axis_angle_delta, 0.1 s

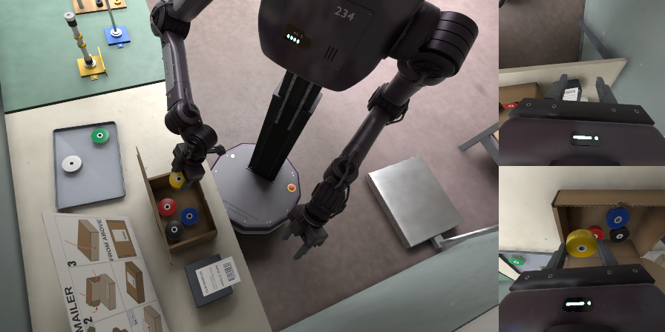R 393 -190 902, 28 -20 -94, 57 82 -1, 58. L 423 204 950, 47 0 -88, 59 74 31, 56. Base. Camera 688 58 1819, -44 -8 -90, -46 88 15

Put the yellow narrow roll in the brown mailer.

right position: 0.4 0.6 0.0; rotation: 0.57 0.31 -0.76 0.7; gripper: 4.5
left position: 0.0 0.0 0.0; rotation: 0.79 -0.60 -0.15 0.1
base: 0.0 0.0 0.0
